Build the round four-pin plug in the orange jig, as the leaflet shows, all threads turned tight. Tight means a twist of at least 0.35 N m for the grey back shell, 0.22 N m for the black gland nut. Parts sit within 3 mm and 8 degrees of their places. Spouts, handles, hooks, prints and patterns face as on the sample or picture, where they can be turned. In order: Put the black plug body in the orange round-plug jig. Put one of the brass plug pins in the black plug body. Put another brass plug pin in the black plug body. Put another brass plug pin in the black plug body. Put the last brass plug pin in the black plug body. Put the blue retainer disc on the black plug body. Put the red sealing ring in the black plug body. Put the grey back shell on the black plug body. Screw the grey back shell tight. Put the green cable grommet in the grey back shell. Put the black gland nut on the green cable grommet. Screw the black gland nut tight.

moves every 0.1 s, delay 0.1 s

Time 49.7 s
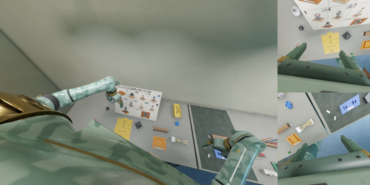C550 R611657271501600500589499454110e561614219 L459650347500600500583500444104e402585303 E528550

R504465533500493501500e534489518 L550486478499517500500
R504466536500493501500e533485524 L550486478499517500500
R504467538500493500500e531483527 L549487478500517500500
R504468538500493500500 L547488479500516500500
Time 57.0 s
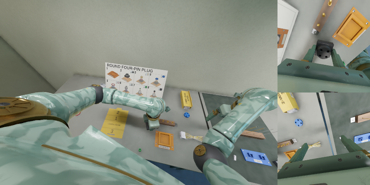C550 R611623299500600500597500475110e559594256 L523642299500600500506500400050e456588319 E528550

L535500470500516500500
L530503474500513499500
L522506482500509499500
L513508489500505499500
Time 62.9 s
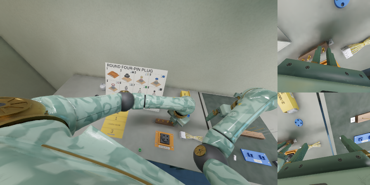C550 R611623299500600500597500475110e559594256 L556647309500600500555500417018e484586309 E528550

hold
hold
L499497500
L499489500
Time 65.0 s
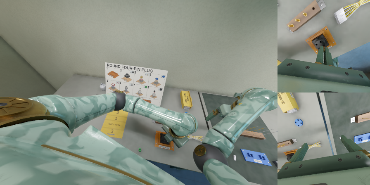C550 R611623299500600500597500475110e559594256 L541639282500600500555500417005e475589311 E528550

L500510500
L499508499
L499505500
hold
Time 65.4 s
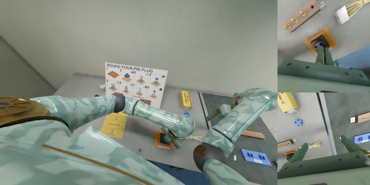C550 R611623299500600500597500475110e559594256 L541642282500600500555500417005e474590310 E528550

hold
hold
L500499499500500500512
hold
hold
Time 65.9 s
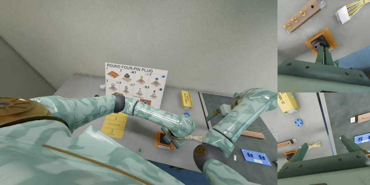C550 R611623299500600500597500475110e559594256 L541642282500600500555500417014e474590310 E528550

hold
L500495500
L500486500
L502479507
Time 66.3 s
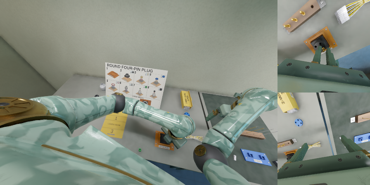C550 R611623299500600500597500475110e559594256 L541642282500600500555500417017e475590310 E528550

L505477519
L508486532e499491509
L510502541
L510513544
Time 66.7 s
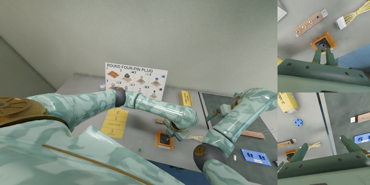C550 R611623299500600500597500475110e559594256 L544634292500600500555500417017e475585315 E528550

L510515542
L508512534
L506509523
L504505513
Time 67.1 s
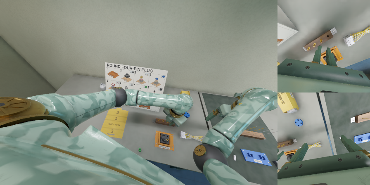C550 R611623299500600500597500475110e559594256 L547639307499600499555500417017e476585314 E528550

hold
hold
hold
hold
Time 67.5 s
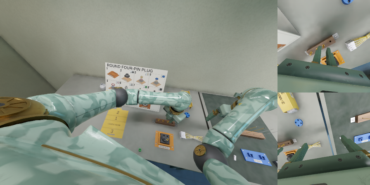C550 R611623299500600500597500475110e559594256 L549640310500600500555500417017e476585314 E528550

L500507500
L500514500
L499516500
L499513500
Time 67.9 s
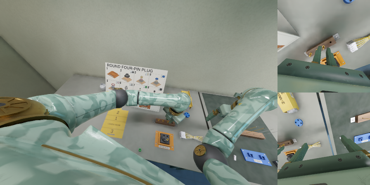C550 R611623299500600500597500475110e559594256 L549643310500600500555500417017e476586313 E528550

hold
L500502500
hold
L500500499500500500483
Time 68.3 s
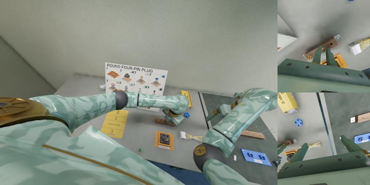C550 R611623299500600500597500475110e559594256 L549647310500600500555500417017e476587312 E528550

hold
hold
hold
L500494500
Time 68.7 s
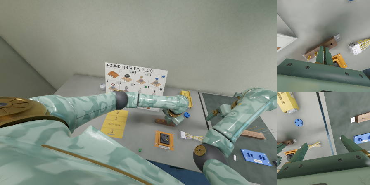C550 R611623299500600500597500475110e559594256 L549647310500600500555500417005e476587312 E528550

L500485500
L498475496
L495466490
L489468479
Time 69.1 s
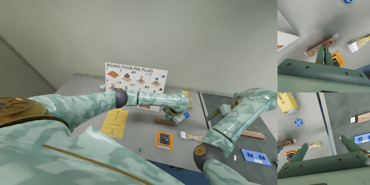C550 R611623299500600500597500475110e559594256 L548641309500600500555500417005e476586314 E528550

L483479465
L480492458e492504500
L480502460e493509495
L485508469
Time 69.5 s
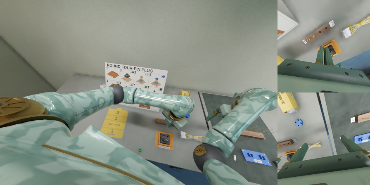C550 R611623299500600500597500475110e559594256 L542632297500600500555500417005e473584317 E528550

L491512481
L496509491
L498505496
hold
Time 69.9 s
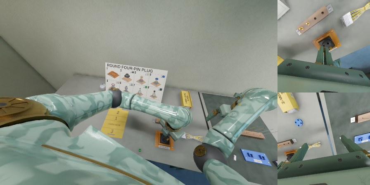C550 R611623299500600500597500475110e559594256 L538636288500600500555500417005e471588315 E528550

hold
hold
L500503500
L500506500
L499509499
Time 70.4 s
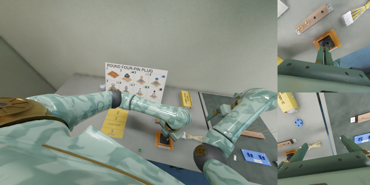C550 R611623299500600500597500475110e559594256 L538638288500600500555500417005e470588314 E528550

L499510499
L500510500
L500508500
hold
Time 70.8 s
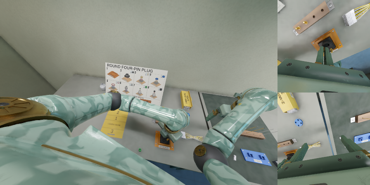C550 R611623299500600500597500475110e559594256 L538641288500600500555500417005e470590313 E528550

hold
L500500499
hold
L500500499500500500512
hold
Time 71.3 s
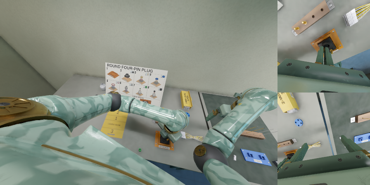C550 R611623299500600500597500475110e559594256 L538642288500600500555500417010e470591312 E528550

L500498500
L500491500
L500482502
L501477511
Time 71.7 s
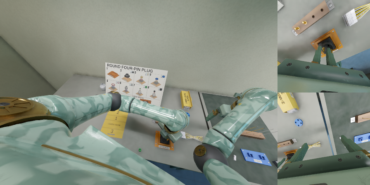C550 R611623299500600500597500475110e559594256 L538640288500600500555500417017e470589314 E528550

L504477523
L506488536e497492508
L507502543
L506512540
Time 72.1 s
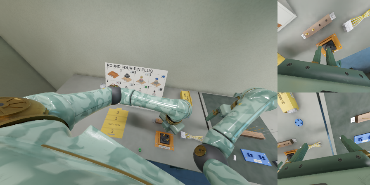C550 R611623299500600500597500475110e559594256 L540633299500600500555500417017e470585317 E528550

L506515534
L504515522
L502513511501500499500
L500508503
